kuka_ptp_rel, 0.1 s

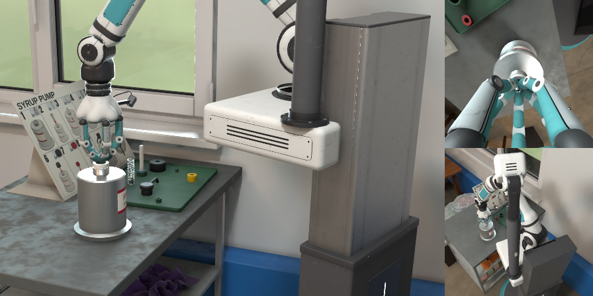R joints -24 33 113 0 34 -98, 503 198 198, 0 -1 -100, -53 85 0, 9, tips 0 -14 147, 12 -4 147, 7 10 147, -8 10 146, -13 -4 147. Torso joints 822. Base. Camera -700 1194 692, 61 -74 -29, -77 -64 2

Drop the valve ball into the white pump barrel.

GRIP(0.0)
